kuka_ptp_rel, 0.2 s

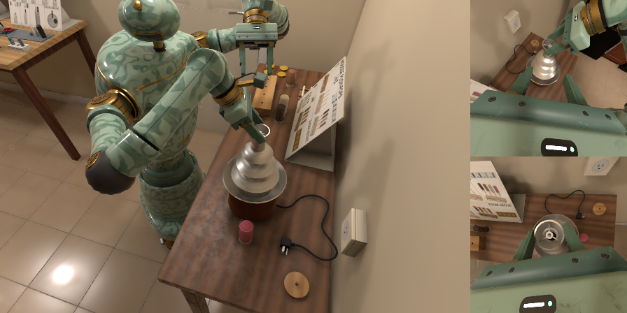R joints 119 42 -68 111 -127 109 7, 543 -136 341, 51 26 -82, 46 -89 1, 54. L joints 119 29 -56 110 -113 93 0, 468 -6 423, 38 -67 -64, -87 -48 -1, 61. Torso joints 208. Base. Camera 721 -606 792, -31 59 -74, 88 47 0

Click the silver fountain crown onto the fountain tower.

R: PTP_REL {A1 -0.05, A2 -0.02, A3 0.07, A4 0.03, A5 0.04, A6 -0.04, A7 0.11}
R: GRIP(76.3)
